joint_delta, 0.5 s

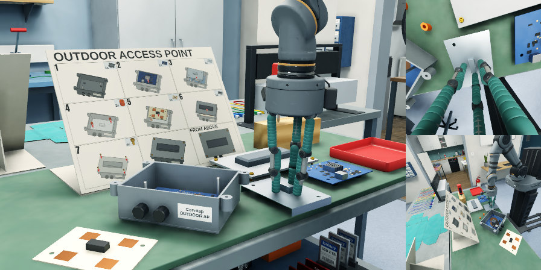R joints -48 46 30 139 -3 12 151, 418 123 41, 0 0 -100, 46 -89 0, 33. Torso joints 800. Camera -75 696 314, 77 -59 -24, -60 -80 1

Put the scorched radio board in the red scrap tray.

R466499380429448720432519
